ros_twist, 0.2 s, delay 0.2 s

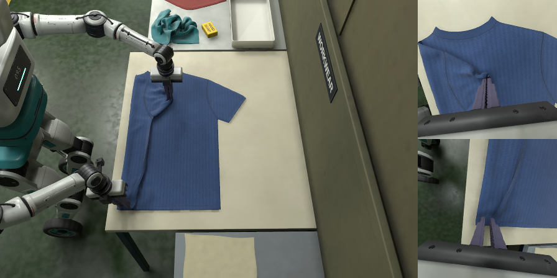R 478 -330 19, 23 0 -97, 97 1 23, 14. L 621 179 28, 0 0 -100, 100 1 0, 2. Base. Camera 794 -829 1310, 0 52 -85, 100 0 0

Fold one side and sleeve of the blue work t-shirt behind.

right_twist: {linear: {x: 0.009, y: 0.000, z: -0.004}, angular: {x: 0.00, y: 0.12, z: 0.00}}
right_gripper: {position: 0.027}
left_twist: {linear: {x: 0.003, y: -0.001, z: 0.016}, angular: {x: 0.00, y: -0.02, z: 0.00}}
left_gripper: {position: 0.000}
cmd_vel: {linear: {x: 0.000, y: 0.000}, angular: {z: 0.00}}
